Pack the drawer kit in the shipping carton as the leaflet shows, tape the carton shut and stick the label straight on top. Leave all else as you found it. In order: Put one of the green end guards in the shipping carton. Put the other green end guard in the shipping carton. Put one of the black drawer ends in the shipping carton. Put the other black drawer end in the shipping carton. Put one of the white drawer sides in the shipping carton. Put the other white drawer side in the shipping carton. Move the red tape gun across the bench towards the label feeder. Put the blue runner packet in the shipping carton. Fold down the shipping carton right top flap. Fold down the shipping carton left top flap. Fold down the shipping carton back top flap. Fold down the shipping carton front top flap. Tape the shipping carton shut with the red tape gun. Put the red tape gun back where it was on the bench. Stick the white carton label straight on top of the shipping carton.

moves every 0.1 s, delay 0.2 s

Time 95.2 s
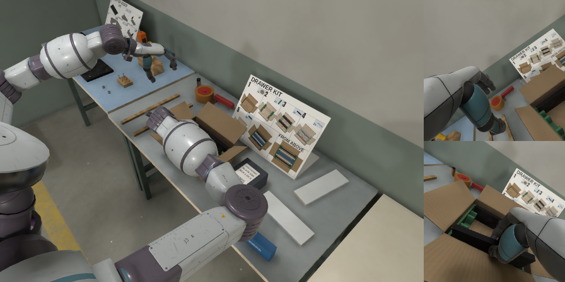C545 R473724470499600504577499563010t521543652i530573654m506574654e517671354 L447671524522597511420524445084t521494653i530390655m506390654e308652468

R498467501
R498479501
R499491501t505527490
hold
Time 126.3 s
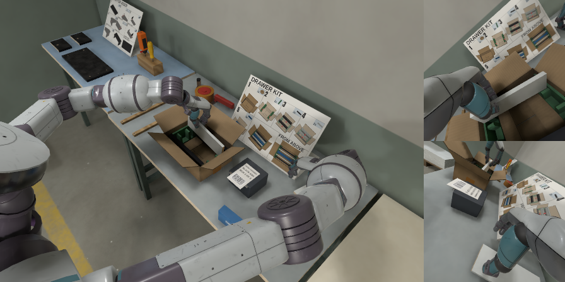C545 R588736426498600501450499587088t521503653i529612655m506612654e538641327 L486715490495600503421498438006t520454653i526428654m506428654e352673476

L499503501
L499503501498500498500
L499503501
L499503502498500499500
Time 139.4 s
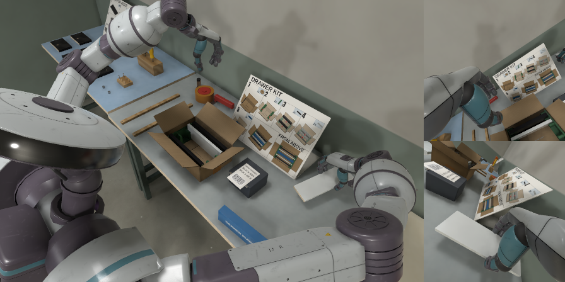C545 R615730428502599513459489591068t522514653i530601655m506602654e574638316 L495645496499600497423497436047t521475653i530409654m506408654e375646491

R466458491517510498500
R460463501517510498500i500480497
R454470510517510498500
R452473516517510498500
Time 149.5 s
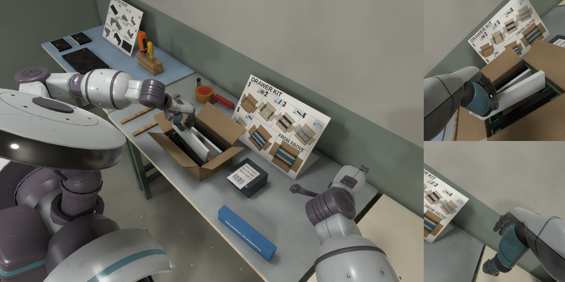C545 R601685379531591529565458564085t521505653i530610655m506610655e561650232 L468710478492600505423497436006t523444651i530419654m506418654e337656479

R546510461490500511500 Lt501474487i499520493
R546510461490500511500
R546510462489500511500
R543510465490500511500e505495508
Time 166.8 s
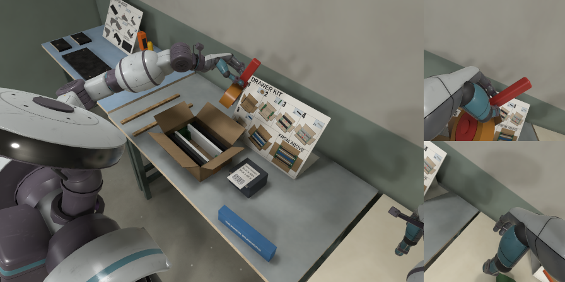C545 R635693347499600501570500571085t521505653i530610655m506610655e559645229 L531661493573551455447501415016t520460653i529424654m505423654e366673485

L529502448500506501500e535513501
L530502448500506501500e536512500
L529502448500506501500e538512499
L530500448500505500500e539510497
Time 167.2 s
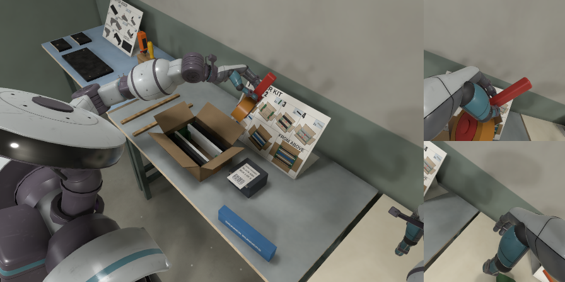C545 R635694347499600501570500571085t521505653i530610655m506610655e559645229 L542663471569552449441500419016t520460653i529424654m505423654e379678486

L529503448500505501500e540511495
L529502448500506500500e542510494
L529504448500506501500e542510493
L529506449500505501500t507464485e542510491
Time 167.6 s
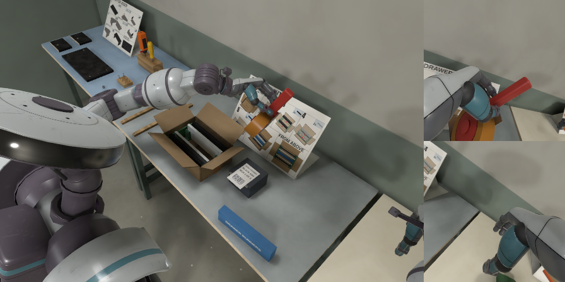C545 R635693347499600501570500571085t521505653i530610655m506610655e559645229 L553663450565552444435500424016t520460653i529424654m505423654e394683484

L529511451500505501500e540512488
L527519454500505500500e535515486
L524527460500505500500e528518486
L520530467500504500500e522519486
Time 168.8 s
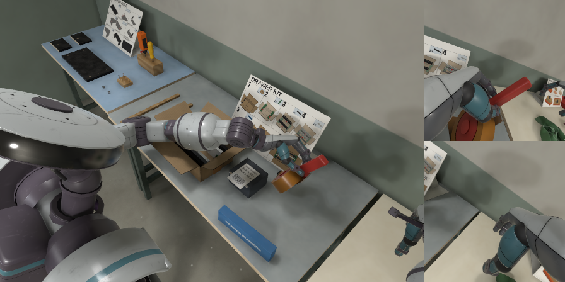C545 R635694347499600501570500571085t521505653i530610655m506610655e559645229 L577696409555553435424500436016t520460653i529424654m505423654e423704468

Le500499500
hold
hold
hold
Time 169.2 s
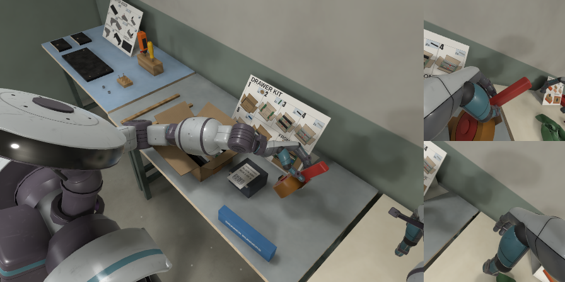C545 R635694347499600501570500571085t521505653i530610655m506610655e559645229 L578700408555552435423500436016t520460653i529424654m505423654e424706467

hold
hold
L500498500e501486509
Le500474517
Le500466520
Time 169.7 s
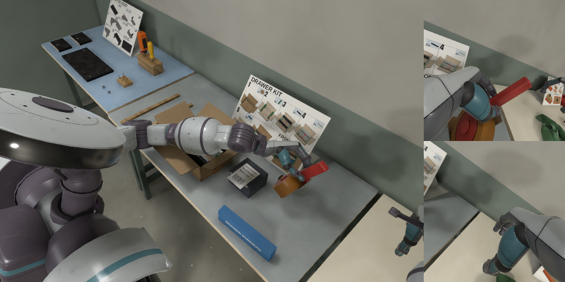C545 R635694347499600501570500571085t521505653i530610655m506610655e559645229 L578700408555552435423500436016t520460653i529424654m505423654e423706467

L499499501e500466519
Le501465518
L499499501500500501500e502465516
Le502465515
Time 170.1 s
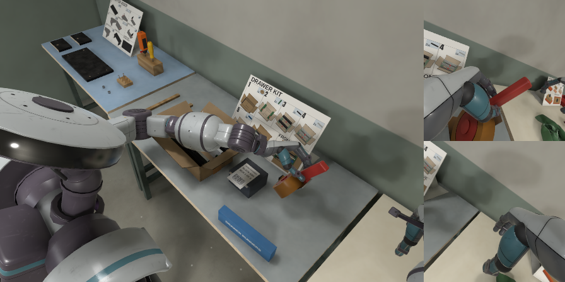C545 R635693347499600501570500571085t521505653i530610655m506610655e559645229 L578700408555552435423500436016t520460653i529424654m505423654e424696473

Le503465513
Le504466512
Le503470509
hold
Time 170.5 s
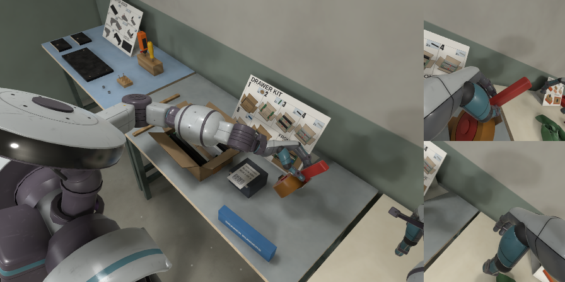C545 R635694347499600501570500571085t521505653i530610655m506610655e559645229 L578700408555552435423500436016t520460653i529424654m505423654e424683479

hold
hold
hold
L500499499501500501500
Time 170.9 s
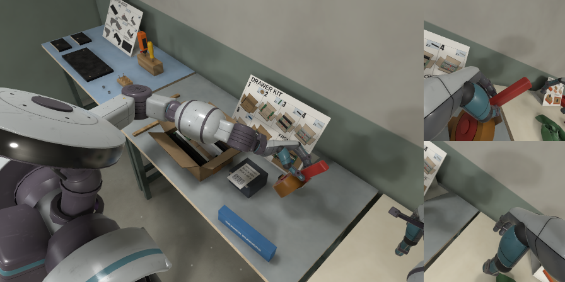C545 R635694347499600501570500571085t521505653i530610655m506610655e559645229 L578700408555552435423500436016t520460653i529424654m505423654e425676481

L502507495504502503500e508491501
L505516490507503506500e517485499
L508523485511505509500e526480497
L509524481513505511500e531477494
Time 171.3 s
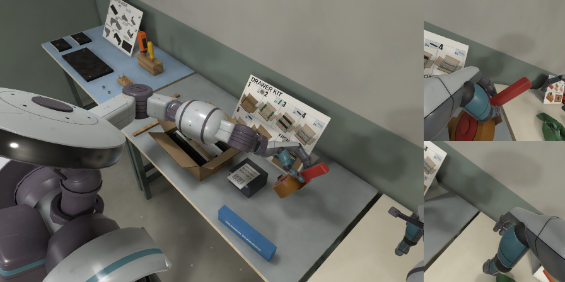C545 R635694347499600501570500571085t521505653i530610655m506610655e559645229 L578702407553556436422501437016t520460653i529424654m505423654e426675481

L508523479515506512500e535474492
L507519480516505512500e536473490
L506519481516505511500e536474488
L506520482516505511500e537476485
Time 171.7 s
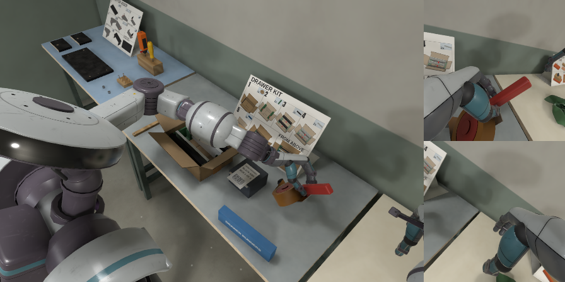C545 R635694347499600501570500571085t521505653i530610655m506610655e559645229 L581713400539573444418500443016t521460653i529424654m505423654e438668478

L505522483516505511500e536479483
L503524484516504511500e535482481
L502525486516504510500e533485480
L501524487515504509500e531488480
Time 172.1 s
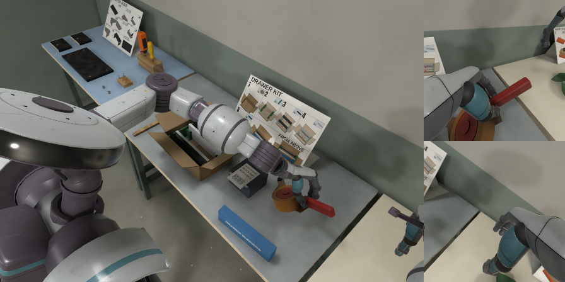C545 R635694347499600501570500571085t521505653i530610655m506610655e559645229 L582722393525588459414500449016t521460653i529424654m505423654e452659473

L501520490513503508500e526491482
L500517492510502506500e520495485
L500513495508502505500e515496488
L499514496507502505500e513497489
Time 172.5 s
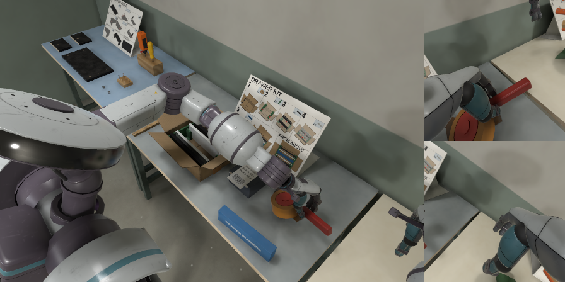C545 R635694347499600501570500571085t521505653i530610655m506610655e559645229 L582732389513596477411500453016t521460653i529424654m505424654e463655465

L499513497507501504500e513497489
L499513496508501504500e514497488
L499515496508501504500e514499488
L500514495507502504500e514499487
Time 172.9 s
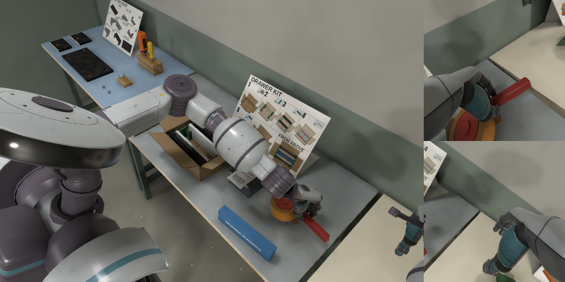C545 R635694347499600501570500571085t521505653i530610655m506610655e559645229 L582738388507599487410500455016t521460653i529424654m505424654e469654460

L499514497507501504500e512499488
L499511497506501504500e511499488
L499508498504501503500e507500493
Le503500497
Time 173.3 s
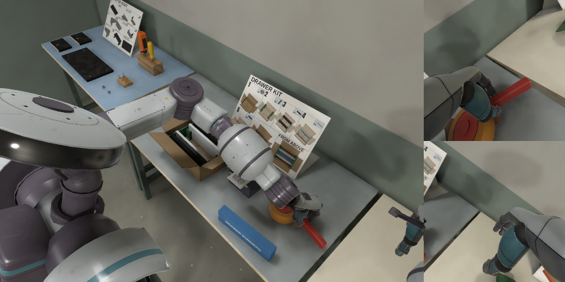C545 R635693347499600501570500571085t521505653i530610655m506610655e559645229 L581744387502600497410500457016t522460653i529424654m505424654e474653455

hold
hold
hold
L499494500t502482494i500511496m501507497
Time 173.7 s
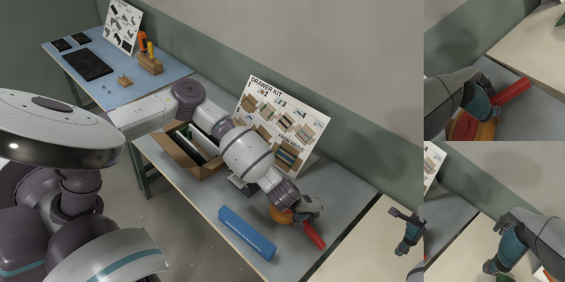C545 R635693347499600501570500571085t521505653i530610655m506610655e559645229 L581745386500600500409500458015t522459653i529423654m505423654e476653453

L499483500t500501500i500501500m500501500
L500465502500500499500i500499500m500499500e496478506
L499451506500501499500e492469510
L495451521500506498500t500499500i500499500m500499500e480468521
L490461537501512497500m500498500e466474532
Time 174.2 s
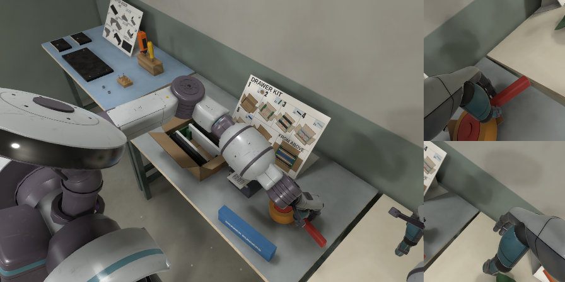C545 R635694347499600501570500571085t521505653i530610655m506610655e559645229 L581739387500600500409500458020t522463654i529422654m505423654e476650454

L487470550501515496500t500506500i500495500m500495500e455479538
L487472554501517496500t500509499i500490500m500492500e451481537
L487474555500517496500t500511499i500488500m501489500e451483533
L487474554501517496500t500511500i500488500m501489500e450484530
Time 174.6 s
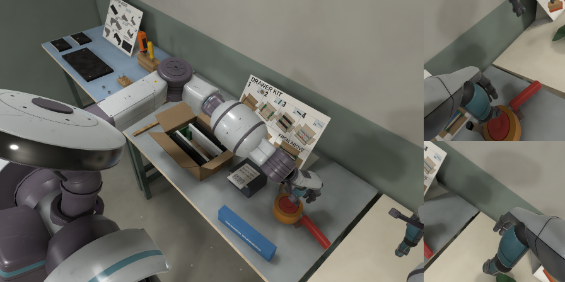C545 R635694347499600501570499571085t521505653i530610655m506610655e559645229 L578722399504600501404505471022t522463653i529420654m505420654e464638465

L487474553501517496500t500511500i501488500m500489500e451483526
L487474554501517496500t500511500i501488500m500489500e453482522
L487475555500516496500t500511500i500489500m500489500e457484518
L487473555500516496500t500512500i500489500m500489500e459485515
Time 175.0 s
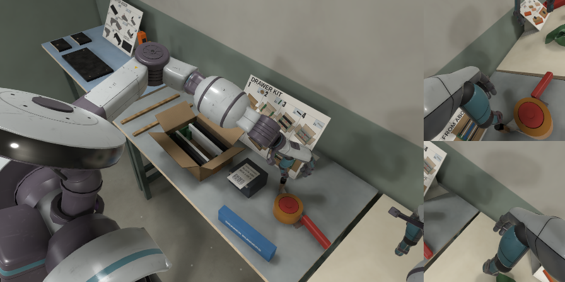C545 R635693347499600501570499571085t521505653i530610655m506610655e559645229 L574711420510599501401510494050t522476653i529405654m506407654e445631477

L488475553501516496500t500512500i500489500m500489500
L489475551501515496500t500511500i500489500m500489500
L489477551501515496500t500511500i500489500m500489500e468527513
L488476554501516496500t500511500i500491500m500489500e471538512
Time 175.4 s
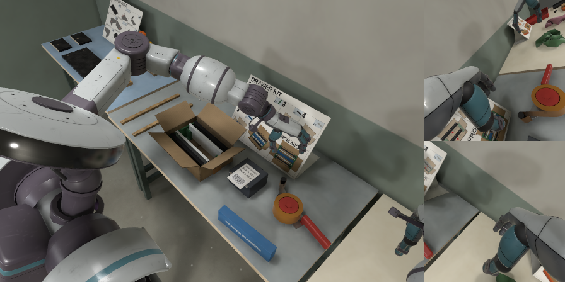C545 R635693347499600501570499571085t521505653i530610655m506610655e559645229 L569701441516599500403516517079t521491653i530390654m506392654e429625484

L486477556501516497500t500511500i500490500m500489500e478536508
L487474556501516496500t500511499i500492499m500489500e487524504
L487474554501517497500t500509499i500495499m500492500e495519501
L488477553501517497500e501515499
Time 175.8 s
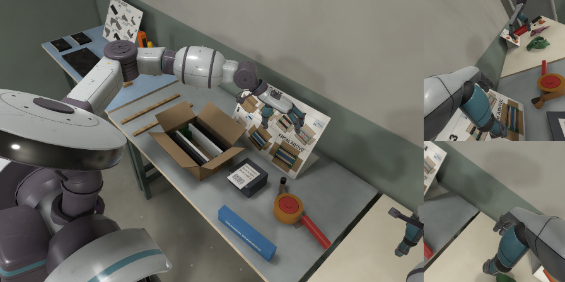C545 R635694347499600501570500571085t521505653i530610655m506610655e559645229 L565691462521598497410521538108t521505653i530375654m506378654e418637488

L490479546501514497500
L492483537501511498500
L495491522500507500500
hold
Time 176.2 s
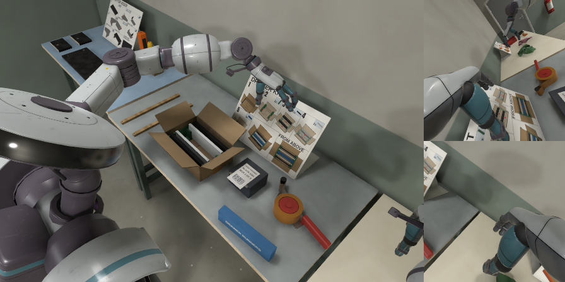C545 R635693347500600501570499571085t521505653i530610655m506610655e559645229 L561681483526596493422526557119t521514652i530370653m506370654e417643488

hold
hold
hold
hold
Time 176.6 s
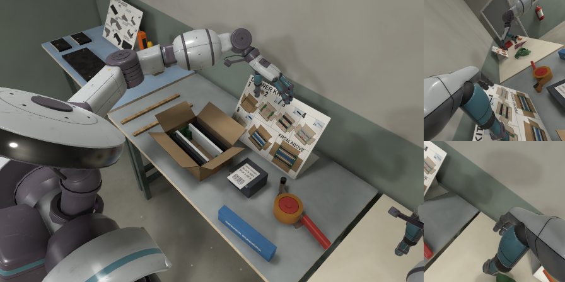C545 R635694347499600501570500571085t521505653i530610655m506610655e559645229 L560678488526596491426526562119t521514652i530370653m506370654e419643488

hold
hold
L500500500 B499501500
B498503500
B496507500
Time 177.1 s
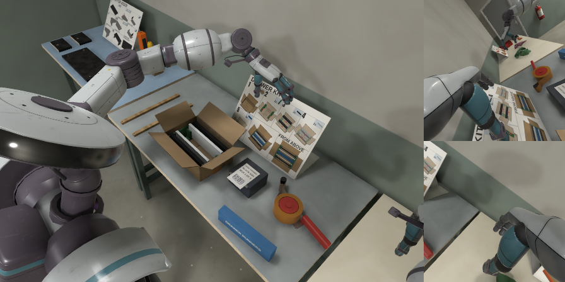C545 R635694347499600501570500571085t521505653i530610655m506610655e559645229 L560678488526596491426526562119t521514652i530370653m506370654e419643488

B493510500
B490514499
B488518499
B486522499
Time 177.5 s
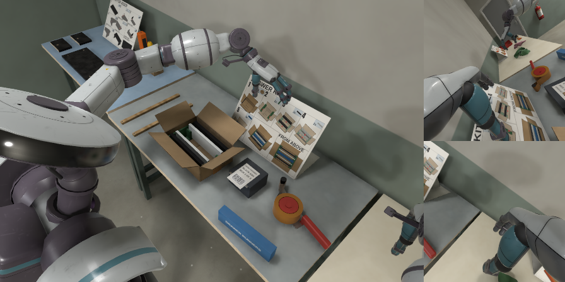C545 R632694348499600501570500571085t521505653i530610655m506610655e557645230 L557679489526596491426526562119t521514652i530370653m506370654e417643489

B483525499
B481528499
B479530499
B478533499
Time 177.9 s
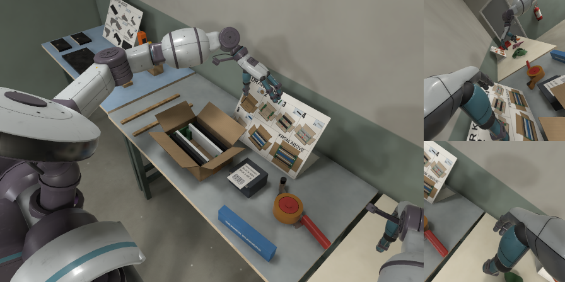C545 R622694350499600501570500571085t521505653i530610655m506610655e547645232 L547678491526596491426526562119t521514652i530370653m506370654e408643491

B476535499
B475537499
B474539499
B473540499
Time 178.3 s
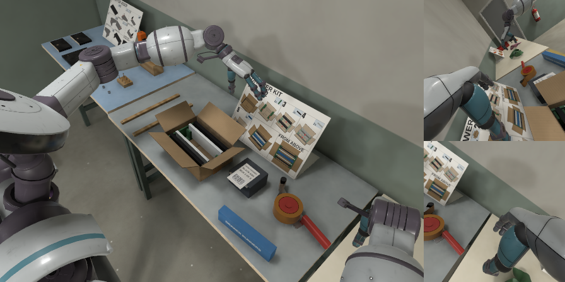C545 R606694354499600501571500571085t521505653i530610655m506610655e532645236 L532678495526596491426526563119t521514652i530370653m506370654e393643496

B472541499
B472542499
B472543498
B471543498
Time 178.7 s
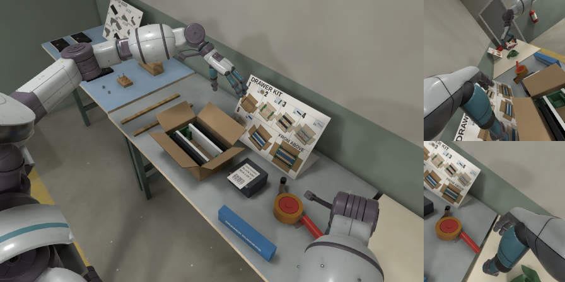C545 R587694359499600501571500571085t521505653i530610655m506610655e513645241 L513678501526596491427526563119t521514652i530370653m506370654e375643501

B471542498
B472541499
B473540499
B474539499
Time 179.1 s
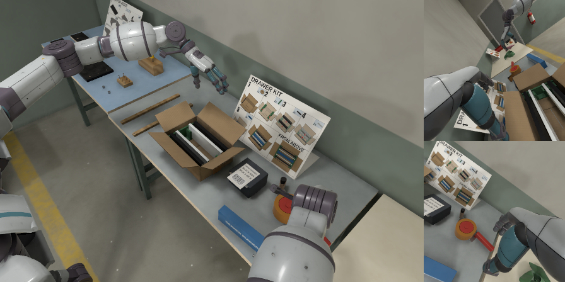C545 R570694363499600501571500570085t521505653i530610655m506610655e493645246 L497678505526596491427526563119t521514652i530370653m506370654e356643507

B475538499
B476536499
B477534499
B479531499
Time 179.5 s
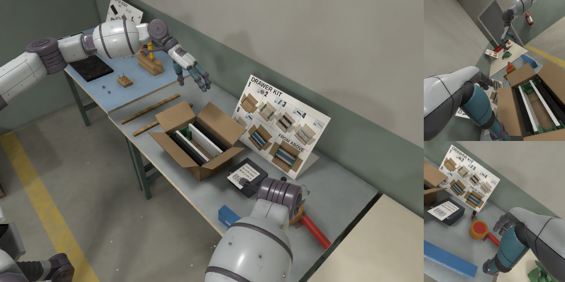C545 R550693369499600501571500570085t521505653i530610655m506610655e474645251 L477678511526596491427526563119t521514652i530370653m506370654e339643512

B481528499
B483525499
B485522499
R501501500 B488518499
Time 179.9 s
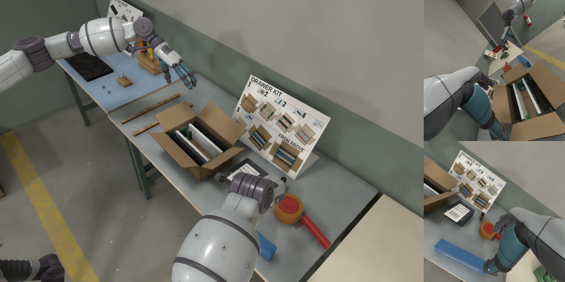C545 R536693372500600501572499570085t521505653i530610655m506610655e459645255 L463678515526596490427526564119t521514652i530370653m506370654e324643517

B490515499
B492511500
B495508500
hold
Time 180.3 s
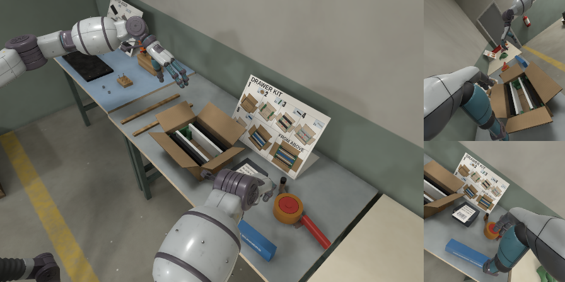C545 R527693374500600501572499570085t521505653i530610655m506610655e450645258 L455678517526596490427526564119t521514652i530370653m506370654e316643519

hold
hold
hold
hold
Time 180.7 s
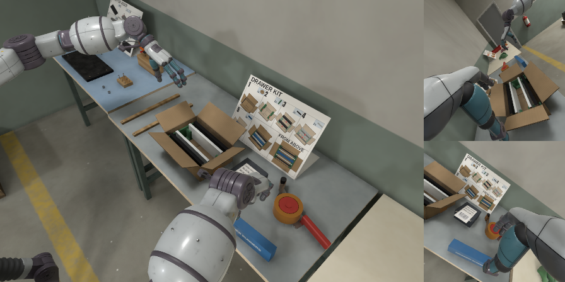C545 R526693375500600501572499570085t521505653i530610655m506610655e448645258 L454678518526596490427526564119t521514652i530370653m506370654e314643520

hold
hold
hold
hold
